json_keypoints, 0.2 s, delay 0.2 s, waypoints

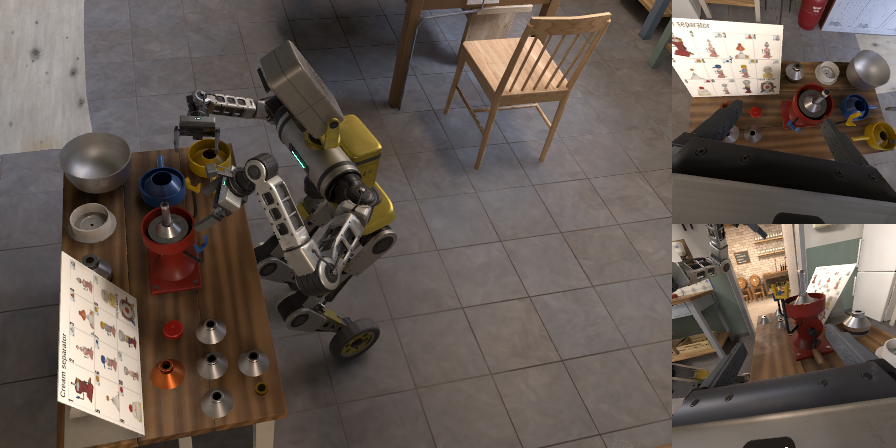R 312 -287 221, 41 91 -7, 91 -41 5, 110. L 450 133 432, 57 -35 -74, -53 -85 0, 110. Base. Camera 802 1160 1643, -39 -53 -76, -86 50 9
{"right": {"points": [262.9, -396.3, 229.5, 253.3, -260.7, 217.7, 371.7, -314.1, 224.5]}, "left": {"points": [381.4, 175.1, 521.5, 415.3, 77.6, 432.2, 484.1, 187.9, 432.5]}, "base": [0.0, 0.0, 0.000]}

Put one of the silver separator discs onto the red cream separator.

{"right": {"points": [262.7, -395.5, 229.8, 253.5, -259.8, 218.0, 371.7, -313.5, 224.8]}, "left": {"points": [382.7, 178.2, 521.5, 416.6, 80.7, 432.2, 485.4, 191.0, 432.6]}}
